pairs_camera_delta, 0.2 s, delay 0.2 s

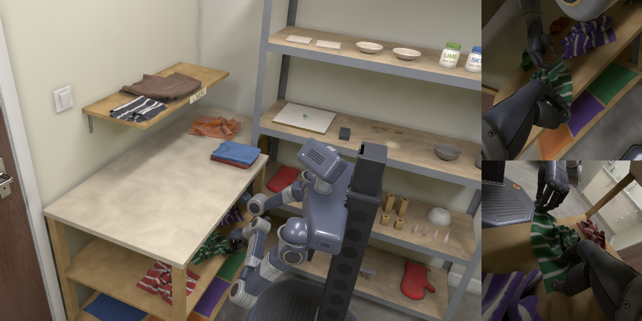R -167 326 2053, -8 89 45, 7 45 -89, 39, tips 15 20 125, 21 73 126, 4 74 125, -13 74 122, -28 76 109. L -16 408 1933, -11 84 53, 78 40 -48, 0, tips 15 -41 122, 21 -54 125, 4 -53 124, -13 -49 122, -28 -51 109. Base. Camera 1837, 7 -86 -50

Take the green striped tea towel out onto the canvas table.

R: position x=-2 y=+4 z=+5 rotation rx=+2.8 ry=-3.8 rz=-1.9 thumb thumb_x=+0 thumb_y=-1 thumb_z=+0 index index_x=+0 index_y=+0 index_z=+0 middle middle_x=+0 middle_y=+0 middle_z=+0 ring ring_x=+0 ring_y=+0 ring_z=+0 little little_x=+0 little_y=+1 little_z=+0 | L: position x=+0 y=+0 z=+0 thumb thumb_x=+1 thumb_y=-6 thumb_z=-2 index index_x=-1 index_y=+5 index_z=-1 middle middle_x=+0 middle_y=+0 middle_z=+0 ring ring_x=+0 ring_y=+0 ring_z=+0 little little_x=+0 little_y=+0 little_z=+0 | base forward=+0 left=+0 turn_left=+0.0
